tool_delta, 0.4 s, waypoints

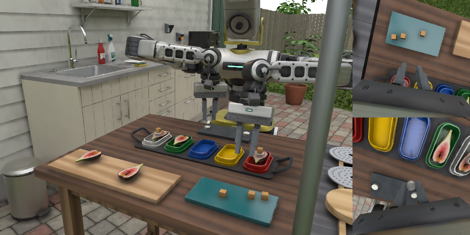R 119 315 974, 0 100 0, -100 0 -4, 22. L 181 316 685, -13 96 -25, -89 0 45, 26. Base. Camera 407, 0 31 95, 100 0 0

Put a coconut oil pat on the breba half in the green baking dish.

R551587511499500549496 L586516538501509498500
